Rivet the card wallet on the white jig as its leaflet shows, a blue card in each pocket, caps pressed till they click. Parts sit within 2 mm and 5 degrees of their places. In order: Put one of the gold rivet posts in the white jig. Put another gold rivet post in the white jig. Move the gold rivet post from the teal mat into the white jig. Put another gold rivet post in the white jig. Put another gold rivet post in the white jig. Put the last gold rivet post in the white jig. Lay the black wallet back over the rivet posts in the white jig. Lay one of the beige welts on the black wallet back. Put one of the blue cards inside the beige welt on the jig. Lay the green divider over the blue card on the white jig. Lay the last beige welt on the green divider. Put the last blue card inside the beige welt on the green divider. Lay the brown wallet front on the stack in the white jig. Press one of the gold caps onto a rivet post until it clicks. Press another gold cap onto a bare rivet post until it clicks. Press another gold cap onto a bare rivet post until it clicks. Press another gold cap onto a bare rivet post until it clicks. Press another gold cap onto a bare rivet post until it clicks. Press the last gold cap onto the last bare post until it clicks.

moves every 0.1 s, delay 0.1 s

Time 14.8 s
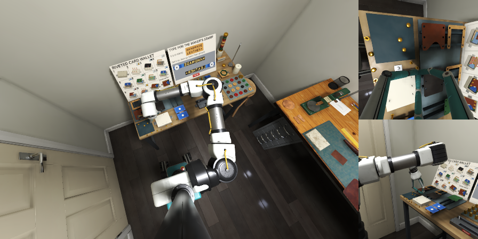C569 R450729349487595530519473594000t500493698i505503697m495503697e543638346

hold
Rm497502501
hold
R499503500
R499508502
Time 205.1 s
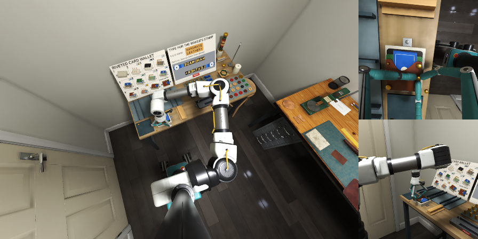C569 R469738334500600499496499400010t500489665i510506665m490506664e553641346

R499498499t500499500
Rm498501501
Ri501500500m499500501
hold
R499498499
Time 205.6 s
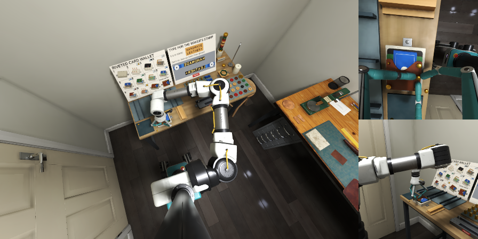C569 R469738334500600499496499400014t500487665i511506666m488507665e553640346

R498495497501498500500
R496491494501495500500
R488491485500491500500t500498502i501501501m500500501
R480495475500488500500
R474499469500485500500t500497502m499501502
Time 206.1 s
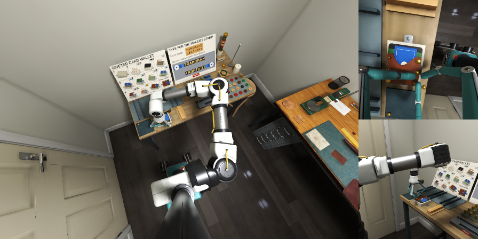C569 R466735331500600500503500400015t500486666i512507666m487507666e552639346

R474502468500485500500i501501501
R480507475500487500500
R488514484500490500500
R494515492500494500500
R498512496
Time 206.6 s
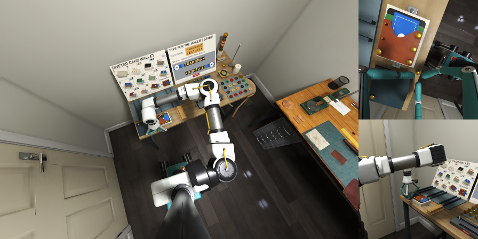C569 R458738321500600500523500403018t500484667i513508667m487508667e540641346

R499506498
hold
hold
hold
R499506499
R499511499e498504500
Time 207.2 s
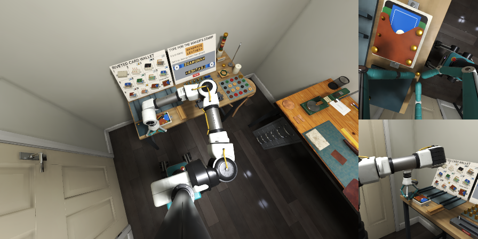C569 R458741320500600500524500403018t500484667i513508667m487508667e539643347

R499514499
R499511499
R500507499
hold
hold
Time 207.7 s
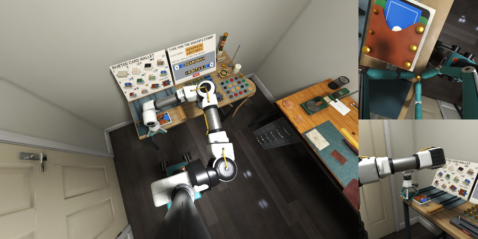C569 R458746321500600500524500403018t500484667i513508667m487508667e538645347

hold
Rt500502500i498499500m502499500
Rt500505500i496498500m504498500
hold
Rt500505500i496498500m504498500
Rt500505500i496498500m504498500
Rt500500501i500499500m500499500
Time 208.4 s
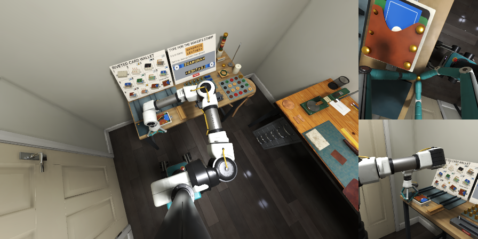C569 R458746321500600500524500403009t500489667i510506667m490506667e538645347

R499500499t500501498i497498498m503498498
Rt500503497i495497497m504497497
hold
Rm505498498
hold
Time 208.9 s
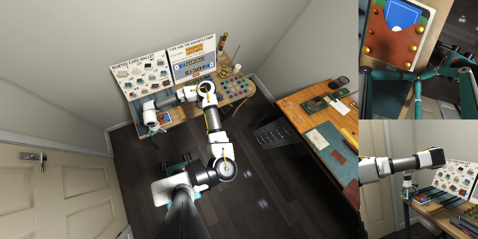C569 R458746321500600500524500403007t500491666i509505667m491505667e538645347

hold
R500492499
R500484500
R500472505500499500500
R501466512
R504472530500498500500
R507485546500497500500
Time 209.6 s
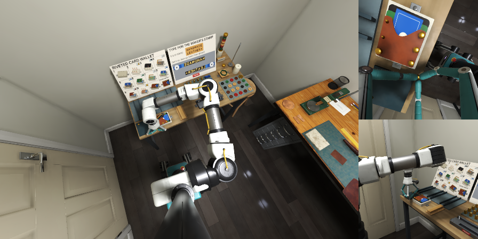C569 R458738323500600500524500403006t500492666i509505667m491505667e540641347

R508495553500497500500
R508499551500497499500
R506499542
R505500533501498500500t500501500i495498497m505499497
R503501523
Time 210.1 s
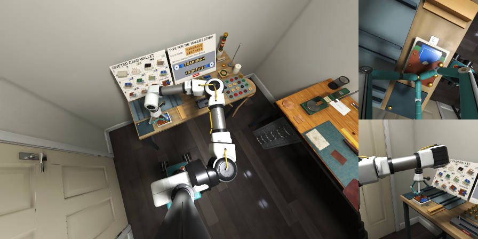C569 R461735343500600499528499404006t500492666i509505667m491505667e547642347

R502502514
R500501507
Ri494498497
Rt500501500
hold
